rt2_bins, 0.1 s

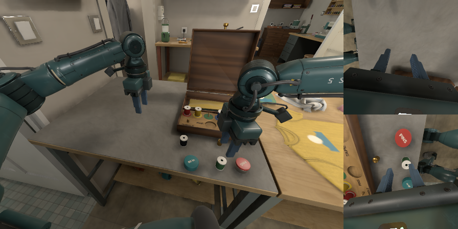R 387 -92 84, 0 1 -100, -97 -24 -1, 39. L 493 215 116, 0 1 -100, 100 -1 0, 49. Base. Head 12 38. Camera 114 18 394, 77 16 -61, 21 -98 0

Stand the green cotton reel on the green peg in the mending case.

0 124 128 127 128 128 129 166 126 131 128 128 128 128 142 128 128 128 128 128
